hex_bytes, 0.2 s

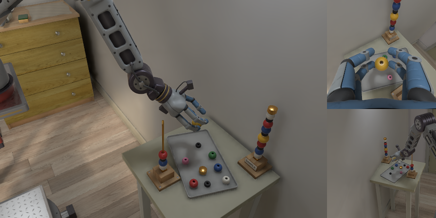R 118 579 675, 75 66 3, 4 0 -100, 29, tips 18 -23 147, 18 22 147, -18 24 147, -18 -24 147. Camera 761, 0 62 78, 100 0 0

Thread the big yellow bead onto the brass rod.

8DB92964675B80289CC4C8008008008008008008008017F48008027F3
